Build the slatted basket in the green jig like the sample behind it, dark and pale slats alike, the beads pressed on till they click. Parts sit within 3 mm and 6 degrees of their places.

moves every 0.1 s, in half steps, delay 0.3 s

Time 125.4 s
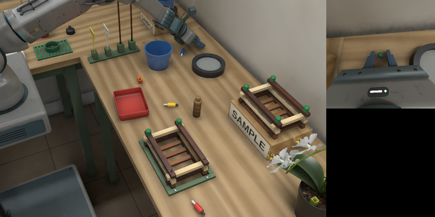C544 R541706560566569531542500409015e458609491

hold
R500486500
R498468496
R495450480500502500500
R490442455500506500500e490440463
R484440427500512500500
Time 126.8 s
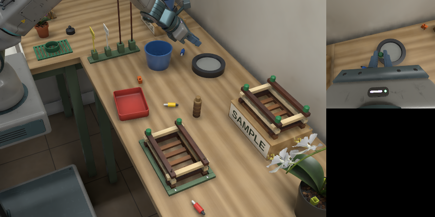C544 R533684524572568516522500402015e449580470

R472490378500524500500e479466447
R472494378500524500500e477470451
R472496380500522500500e476474455
R472500380500522500500e478478457
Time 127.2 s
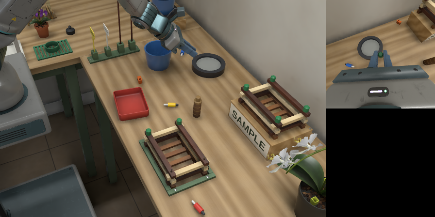C544 R527680500573568505506500400015e444571459

R474500381500522502500e478478457
R472500380500522502500
R472500380498522500500
R472500378498524500500
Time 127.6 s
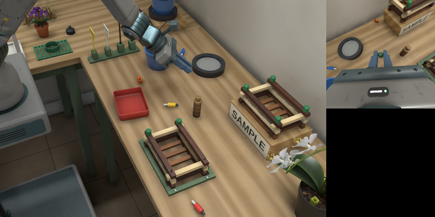C544 R522679476573568494491501400015e439566450

R472502380500524500500
R470500380500522500500
R470500380500522500500
R470500378500522500500
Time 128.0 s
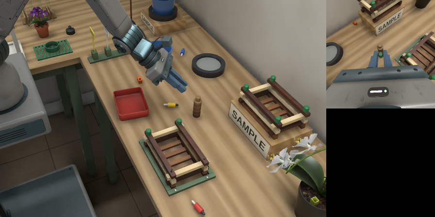C544 R516680452571568482475500403015e435563442

R472500380500522500500
R470498380500522500500
R470500380500522500500
R470502382498522500500
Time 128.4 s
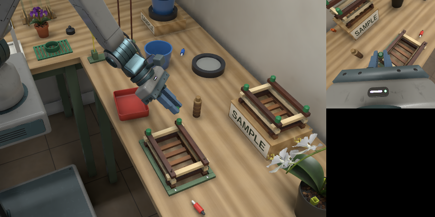C544 R510679428567568471461500408015e431561434

R470506384498522502500
R475512399500516502500
R478518417500510500500
R487520447500506500500
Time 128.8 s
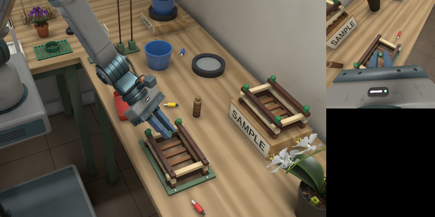C544 R504680404562568461447500415015e427561426

R493516474
R498512492
R498508496
hold
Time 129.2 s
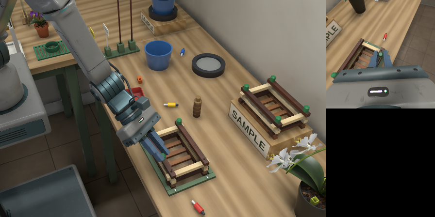C544 R501683392560569458443500418015e428563420

hold
hold
hold
hold
R506500496
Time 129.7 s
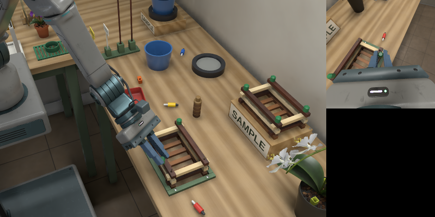C544 R500684392560569458443500418015e428564419

R512502493
R521504489
R523504489
R523506489
R518506491
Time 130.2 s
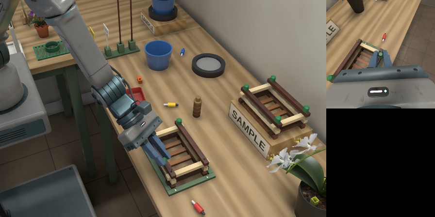C544 R503685391560569458443500418015e429565418

R512510493
R506512496
R500514498
R500512500
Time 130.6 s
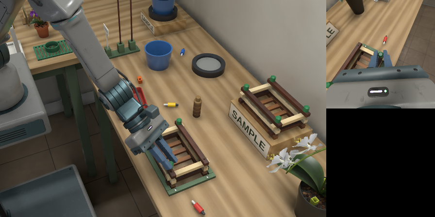C544 R507686389560569458443500418015e432567417

R500510500
R500506500
hold
hold
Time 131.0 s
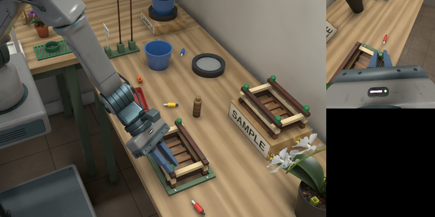C544 R507689388560569458443500418015e433569416

hold
R500508500
R500514500
R500518500
R500518502
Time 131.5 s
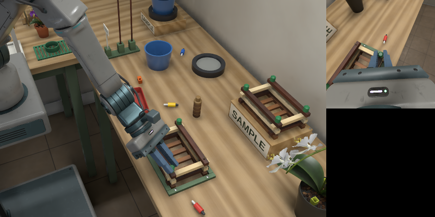C544 R507689388560569458443500418015e434569415

R500522502
R500526502502500502500
R500526500
hold
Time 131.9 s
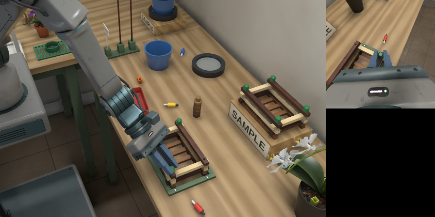C544 R507690388561567457443500418015e435571415

hold
R500516500
R500508500
R500500500
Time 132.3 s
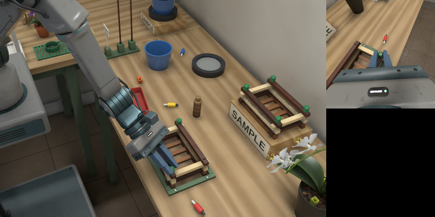C544 R507690388561566457443500418015e435571414

R500496500
R500492500
R500490500
hold
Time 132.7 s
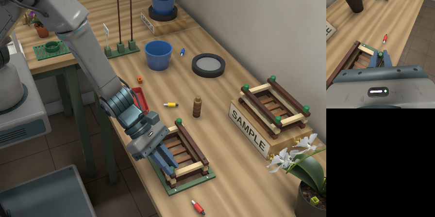C544 R507690388560568458443500418015e434570415

hold
hold
R498502502
R498504502
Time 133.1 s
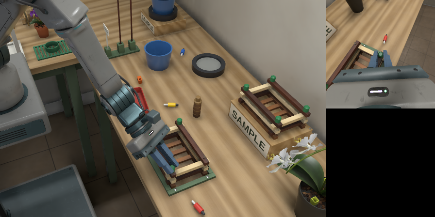C544 R507689388560568458443500418015e434569416

hold
R500502500502500500519
hold
hold
hold
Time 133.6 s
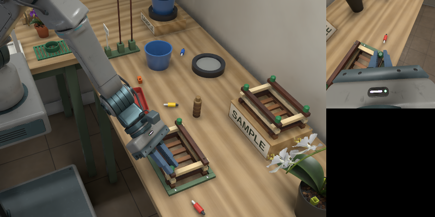C544 R507690389560568458443500418015e434570415

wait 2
R500486500500500500492
R498472504498502500500
R493464522496510496500
R488470545496518492500
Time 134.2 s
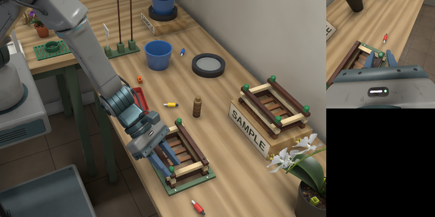C544 R507690389560569458443500418032e434569415

R487476567496526492500e507486556
R486480579496532492500
R488486581496536494500
R492490580498540496500
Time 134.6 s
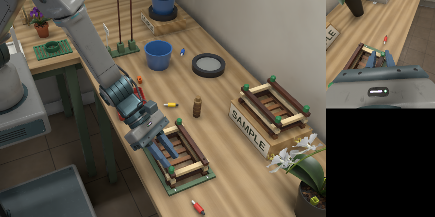C544 R505684394558565452436501423026e433565424

R494494578500542500500
R494496576502542502500
R496496574502540502500
R496496574504540502500
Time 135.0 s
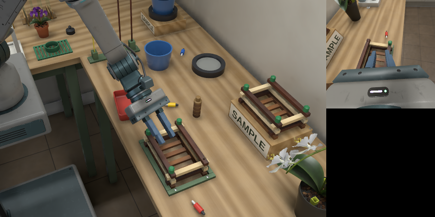C544 R503681410547562437419502442026e438566438

R496498572504542502500
R496498570504542500500e533530528
R498500570506542500500
R498498568506540502500
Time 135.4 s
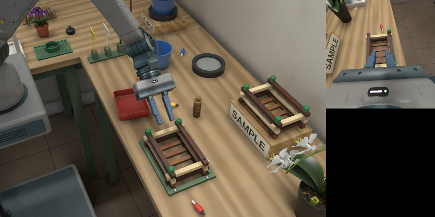C544 R502680425526564428406501467026e443570447

R499498566506540502500
R499498566506540500500
R501498564506542498500
R501496562506540498500
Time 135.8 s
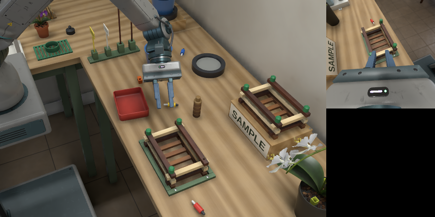C544 R502679439504566425400501495026e449576452

R501496562506540500500
R499496560506540500500
R501498558506540498500
R501498556506540496500
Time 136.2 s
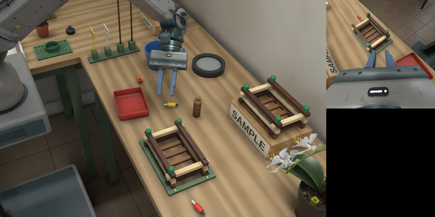C544 R502678452484569429403501523026e454583457

R501496556506540496500e520534509
R501496556506540496500
R501498552506540496500
R501498552506540496500
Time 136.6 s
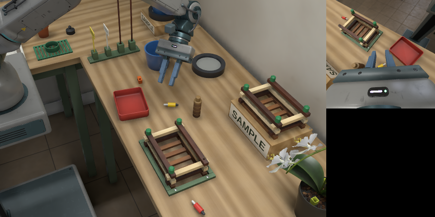C544 R502678464466572439413501549026e459590461

R499498550506540496500
R501498550506540494500
R502498548504540494500
R502496548504540494500
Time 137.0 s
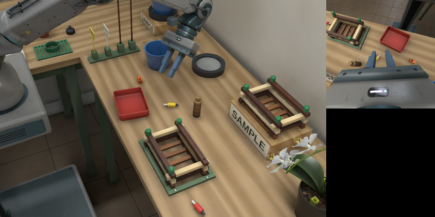C544 R502677475453575454430500572026e462596463

R502498546504540494500
R502498544504540492500
R504498542504540492500
R504498542504540492500
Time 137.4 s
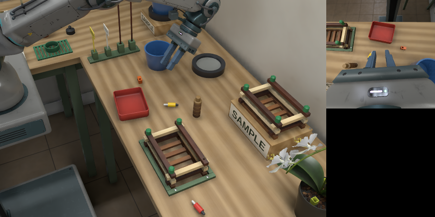C544 R503676485445578470453500588026e463599464

R502498540504540492500
R502500540502540492500
R502498538500540492500
R504500540500540492500
